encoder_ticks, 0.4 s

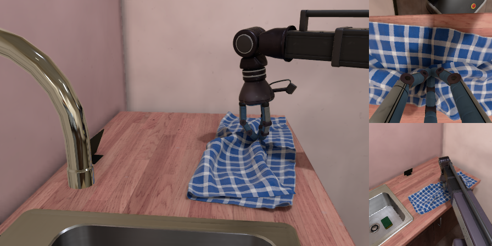R joints 79 90 90 -4 -97 -90, 141 -582 50, -10 11 -99, 98 18 -7, 1, tips 0 -5 147, 6 4 148, -11 7 148. Torso joints 723. Camera 896 -37 369, -63 -71 -30, -75 66 -1
2950,90,90,1999,940,1024,1,0,-5,147,6,4,148,-11,7,148,723

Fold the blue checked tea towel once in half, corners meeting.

2941,98,98,1938,825,1046,0,0,5,143,-6,-4,140,2,-1,141,723
